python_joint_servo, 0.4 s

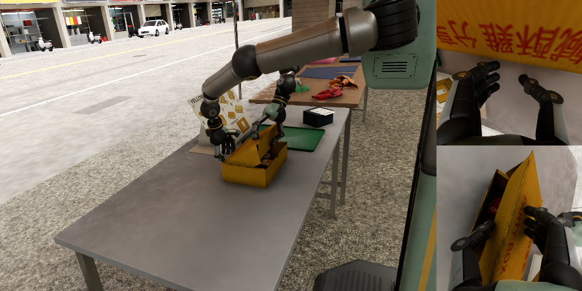R joints 71 39 -100 115 -34 -21 118, 463 23 144, 22 59 -78, 80 35 48, 51, tips 0 -34 145, 23 34 147, 0 35 147, -23 35 147. L joints 79 8 -113 49 -54 21 47, 634 40 62, -4 -29 -96, 1 96 -29, 33, tips 0 26 145, 23 -25 146, 0 -25 147, -23 -24 147. Torso joints 840. Base. Camera 71 1092 614, 45 -80 -39, -89 -45 -9
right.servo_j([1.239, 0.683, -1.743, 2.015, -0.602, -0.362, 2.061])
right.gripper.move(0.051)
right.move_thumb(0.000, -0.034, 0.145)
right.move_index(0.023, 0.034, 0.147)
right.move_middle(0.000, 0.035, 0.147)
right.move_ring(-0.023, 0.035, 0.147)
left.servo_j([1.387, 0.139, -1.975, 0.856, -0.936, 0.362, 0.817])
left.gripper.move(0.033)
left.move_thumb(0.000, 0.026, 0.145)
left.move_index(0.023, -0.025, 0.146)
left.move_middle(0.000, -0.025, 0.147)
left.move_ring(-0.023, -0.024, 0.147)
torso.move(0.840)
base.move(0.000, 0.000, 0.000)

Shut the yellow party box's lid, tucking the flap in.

right.servo_j([1.174, 0.658, -1.781, 2.074, -0.553, -0.613, 2.019])
right.gripper.move(0.053)
right.move_thumb(0.000, -0.035, 0.145)
right.move_index(0.023, 0.035, 0.147)
right.move_middle(0.000, 0.036, 0.147)
right.move_ring(-0.023, 0.036, 0.147)
left.servo_j([1.386, 0.141, -1.975, 0.857, -0.936, 0.362, 0.816])
left.move_thumb(0.000, 0.027, 0.145)
left.move_ring(-0.023, -0.025, 0.147)
